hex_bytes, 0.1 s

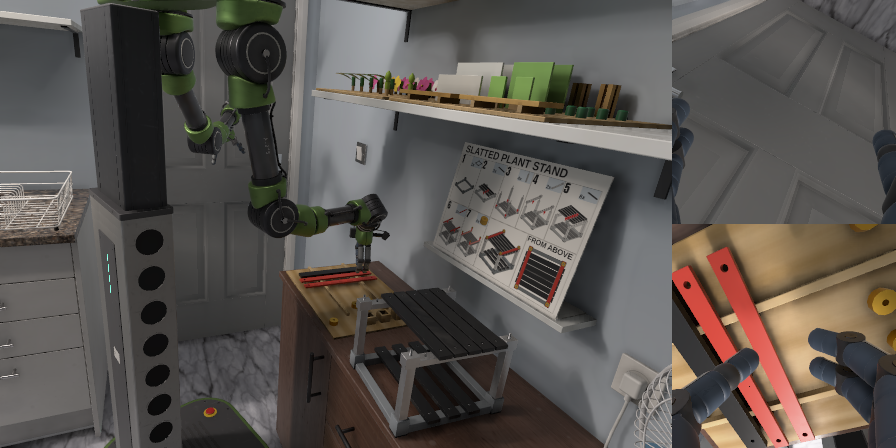R 128 576 1307, -1 100 4, 14 4 -99, 36, tips 0 -27 146, 12 26 147, -12 26 146. L -469 360 1947, 1 88 48, -74 33 -59, 126, tips 0 75 145, 12 -74 147, -12 -74 147. Base. Camera 1471, 3 32 95, 100 -8 0

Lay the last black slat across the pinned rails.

7F46EC85B7D080D74EB7D800800800800800800800800800800800800800800800000800800800800800800800800800800800800
